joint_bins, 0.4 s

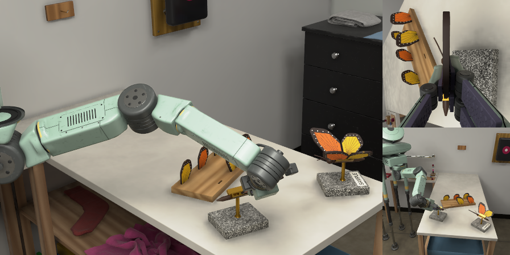R joints 0 109 119 59 96 114 -55, 839 -91 130, 8 79 -61, 18 -61 -77, 4. Torso joints 618. Camera 534 -1388 852, 11 92 -39, 99 -13 -4

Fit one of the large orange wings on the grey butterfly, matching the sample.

126 128 128 131 128 127 126 1 128
